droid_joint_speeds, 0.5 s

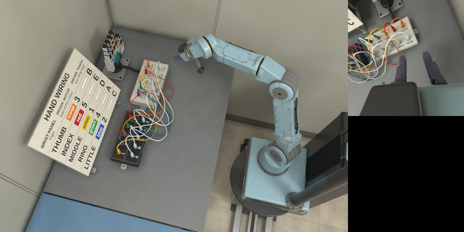R joints 39 18 22 78 -16 53 -20, 626 -213 188, 63 -14 -76, -22 -98 0, 33. Torso joints 236. Base. Camera 468 594 1296, 9 -43 -90, -97 -23 1

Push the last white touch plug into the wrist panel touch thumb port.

[0.23, -0.31, 0.02, 0.24, 0.25, 0.08, -0.28, 0.01, 0.000, 0.000, 0.000, 0.000]
